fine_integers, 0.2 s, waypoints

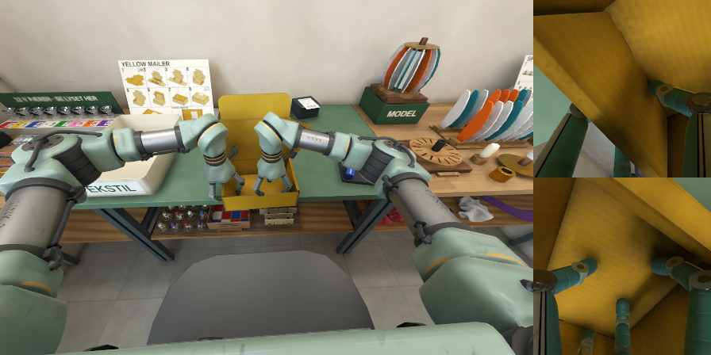R 499 -42 836, 1 0 -100, -100 -6 -1, 67, tips 0 -42 146, 39 24 145, -32 19 145. L 489 118 842, 1 1 -100, 1 -100 -1, 36, tips 0 43 147, 7 -5 148, -23 -13 147. Base. Camera 101 -4 1330, 67 -4 -74, -6 -100 0
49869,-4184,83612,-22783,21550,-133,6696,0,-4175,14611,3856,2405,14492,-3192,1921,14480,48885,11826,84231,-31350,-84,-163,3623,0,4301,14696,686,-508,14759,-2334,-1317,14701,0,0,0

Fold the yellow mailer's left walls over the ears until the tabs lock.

49758,-4299,81923,-22889,21529,11,6903,0,-4285,14688,3662,2082,14627,-3675,2115,14632,48977,11754,84303,-31358,-76,-145,1141,0,2101,14096,-1414,892,12959,66,83,13401,-4,6,5
